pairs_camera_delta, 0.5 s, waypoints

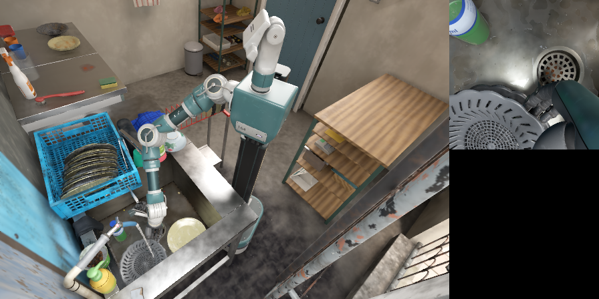R -360 447 1104, -16 99 0, -21 -3 98, 63, tips 15 11 124, 21 88 125, 4 89 125, -12 90 122, -27 56 108. Base. Camera 1251, 9 -66 -75

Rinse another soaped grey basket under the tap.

position x=+0 y=+2 z=+0 rotation rx=-0.1 ry=+0.3 rz=+1.0 grip=-14 thumb thumb_x=+0 thumb_y=+8 thumb_z=+0 index index_x=+0 index_y=-8 index_z=+0 middle middle_x=+0 middle_y=-8 middle_z=+0 ring ring_x=+0 ring_y=-8 ring_z=+0 little little_x=+0 little_y=+3 little_z=+1 | base forward=+0 left=+0 turn_left=+0.0
